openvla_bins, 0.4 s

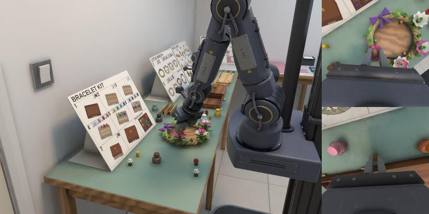R 235 -102 1691, 1 93 36, 45 -32 83, 11. L 80 88 1058, -25 65 72, 86 -18 47, 20. Base. Camera 549, -1 -93 -36

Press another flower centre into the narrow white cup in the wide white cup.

127 87 105 128 128 128 0 108 116 113 120 116 113 53 128 128 128
